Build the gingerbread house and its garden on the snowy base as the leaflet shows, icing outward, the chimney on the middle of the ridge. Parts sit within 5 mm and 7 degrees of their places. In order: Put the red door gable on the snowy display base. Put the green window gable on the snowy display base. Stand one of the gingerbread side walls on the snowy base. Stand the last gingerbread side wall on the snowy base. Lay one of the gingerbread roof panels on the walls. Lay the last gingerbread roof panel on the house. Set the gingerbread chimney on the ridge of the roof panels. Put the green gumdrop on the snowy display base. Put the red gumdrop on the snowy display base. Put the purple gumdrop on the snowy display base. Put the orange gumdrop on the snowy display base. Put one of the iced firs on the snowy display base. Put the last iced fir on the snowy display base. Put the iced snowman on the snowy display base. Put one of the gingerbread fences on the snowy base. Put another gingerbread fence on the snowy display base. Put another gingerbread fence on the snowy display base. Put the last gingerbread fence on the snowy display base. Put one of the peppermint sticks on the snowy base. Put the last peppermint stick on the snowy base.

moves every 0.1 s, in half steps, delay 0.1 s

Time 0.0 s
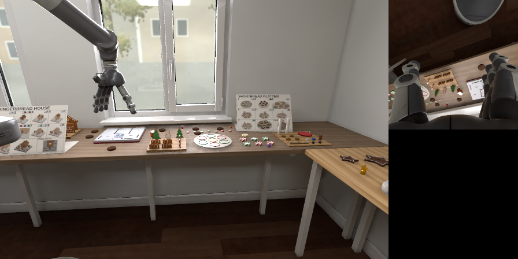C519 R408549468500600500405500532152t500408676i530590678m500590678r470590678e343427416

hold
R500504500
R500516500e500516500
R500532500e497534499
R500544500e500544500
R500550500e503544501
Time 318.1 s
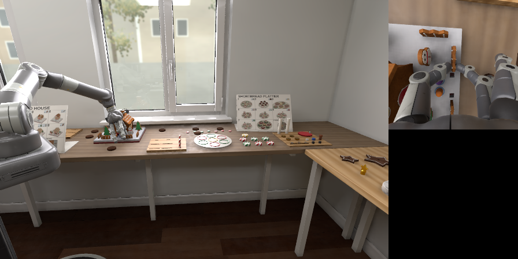C519 R378614557536593494505491401010t500484676i530602674m500517679r470598675e306513483

Rt500490500i500518487r500516490
Ri500512491r500515489
Rt500495500i500509493m500500499r500511491
Ri500505495
Rt500498500i500504496
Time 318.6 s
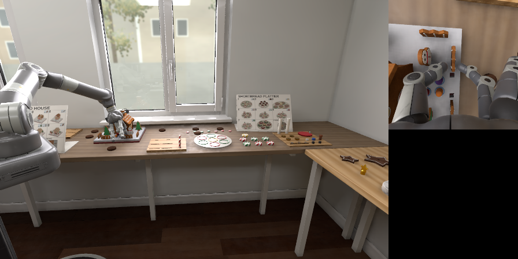C519 R378614557536593494505491401023t500474675i530621660m500521678r470622659e306513483

Rt500499500i500505496r500502498
Rt500500501i500503497r500501499
Rt500501501i500504496
R500492500t500502501i500502498
R502480499500498500500
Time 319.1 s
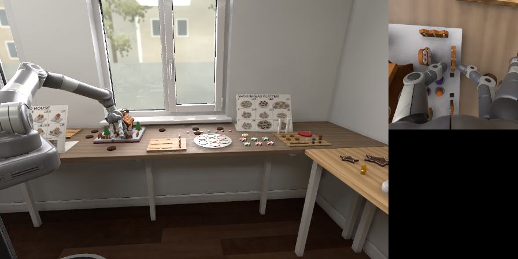C519 R378614558536593494505491401023t500474676i530624658m500521678r470624657e306513483

R513462497501496502500t500502500
R526448494500494503500t500499500m500503500
R549444490500490506500
R569446486499488508500
R586454484499486508500
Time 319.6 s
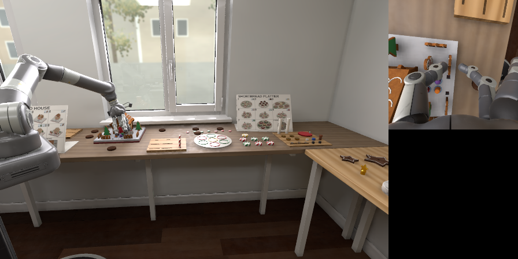C519 R386602556533594496512492401025t500475676i530625657m500523678r470624657e310504481

R595462482499484508500
R598470480499486508500
R600474478498486507500
R599480481498486507500
R601484483499486508500
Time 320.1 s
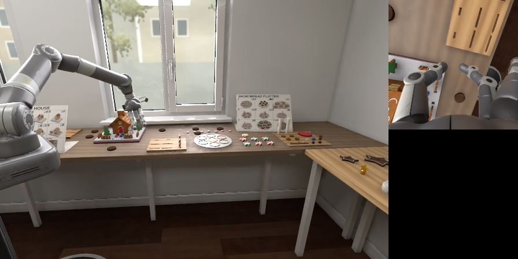C519 R412593551527596499527491404026t500474676i530625657m500523678r470624657e330494482

R602490481499488508500
R604490480500488506500
R601494480500486506500
R602498481498486507500
R604504480498486507500
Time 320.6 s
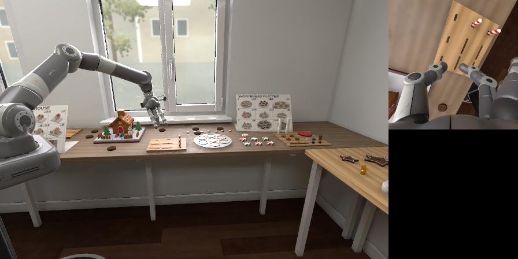C519 R444591545519598500541492409026t500474676i530625657m500523678r470624657e360495482

R602510481498486507500
R598516482498484507500
R594524483498484507500
R575536486500488506500
R553542489500492506500
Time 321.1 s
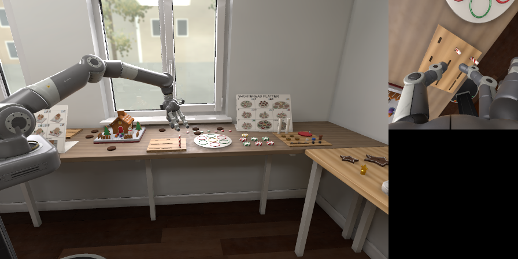C519 R469597541512599499554493416026t500474676i530625657m500523678r470624657e385509481

R527536495500494503500
R512526498
R503512500
hold
hold
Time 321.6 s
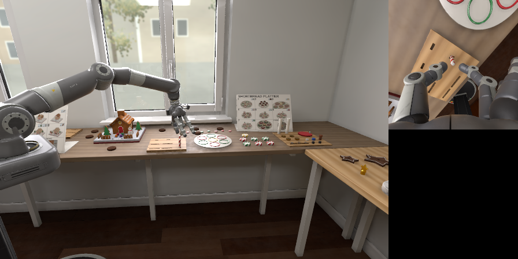C519 R473603540511599499556493418026t500474676i530625657m500523678r470624657e390514480

hold
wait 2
R500506500t500503499m500498499
R500514500t500506498i500496504m500493498r500496503
R500524500t500502499i500500501m500499500r500501500
R500528500t500503499i500497502m500496499r500498502
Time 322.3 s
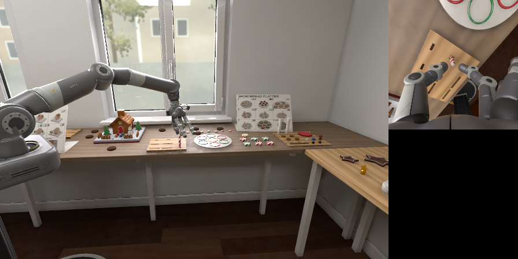C519 R473605540511599499556493418019t500478675i530624658m500520677r470622659e390515481

R500524500t500498501i500501499m500502501r500502499
R500516500i500503497m500502501r500501499
R502508499i500505496
Ri500505496
R500500500i500503497
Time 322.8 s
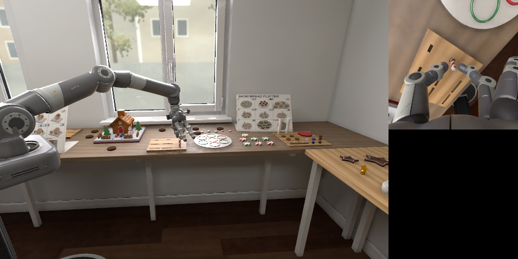C519 R474610540511599499556493418022t500476676i530623658m500521678r470624657e391517481

Rt500504500m500497500
Rt500505500m500496500
Rt500505500i500502498m500496500
Rt500505500m500496500
Rt500505500m500496500
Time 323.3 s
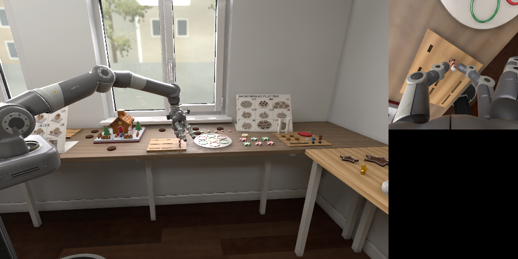C519 R474610540511599499556493418014t500481676i530622659m500518678r470624657e391517481

Rt500505500m500496500
Rt500501500m500499500
Rt500503499i500501499m500494498r500498502
Rt500505497i500497502m500490495r500493506
Rt500507497i500493505m500488495r500493506
